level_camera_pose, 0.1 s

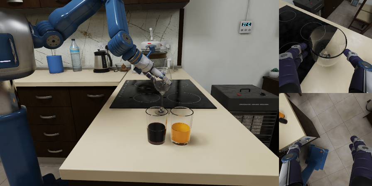R -423 -68 151, 39 91 -12, -48 9 -87, 126, tips 0 -75 146, 12 74 147, -12 74 147. L 89 167 703, 68 65 33, 44 0 -90, 97, tips 0 57 146, 12 -57 147, -12 -57 147. Camera 1222, -1 31 95, 100 2 0
R394483288539591488452509413126t500500500i500500500m500500500 L522542426568565533544500410097t500500500i500500500m500500500

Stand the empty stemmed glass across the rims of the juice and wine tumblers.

L523543426568565533543500410092t500498500i500504500m500504500
